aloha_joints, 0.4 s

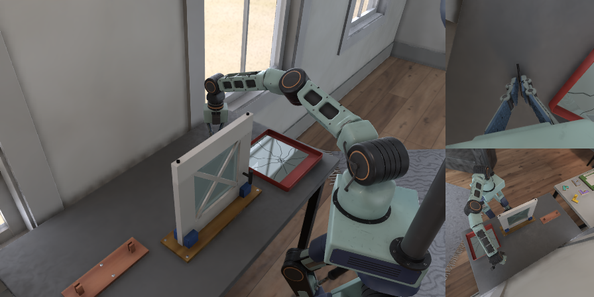R joints -128 -83 -130 44 -54 70 50, 580 -393 25, 0 1 -100, -92 -38 0, 10. Torso joints 332. Base. Camera 190 760 934, 23 -76 -61, -95 -31 2
[-2.226, -1.443, -2.267, 0.776, -0.942, 1.216, 0.871, 0.07, 0.332, 0.000, 0.000, 0.000]

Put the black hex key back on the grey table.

[-2.225, -1.429, -2.262, 0.780, -0.939, 1.227, 0.873, 0.15, 0.332, 0.000, 0.000, 0.000]
